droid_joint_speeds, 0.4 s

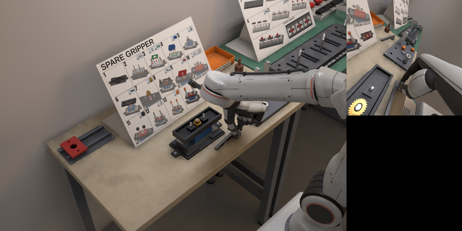R joints -14 -14 127 -65 93 86, 424 -47 39, 1 0 -100, 4 -100 0, 0, tips 20 52 176, 23 78 178, 9 62 93, -14 58 82, -30 58 74. Torso joints 345. Base. Camera -168 690 942, 58 -46 -67, -65 -76 -4

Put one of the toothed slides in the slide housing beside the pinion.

[0.00, -0.06, -0.11, -0.06, 0.17, -0.18, 1.00, 0.000, 0.000, 0.000, 0.000, 0.000, 0.000, 0.000, 0.003, -0.003, 0.001, 0.004, -0.003, -0.001, 0.002, -0.002, 0.000, 0.000, 0.000, 0.000]
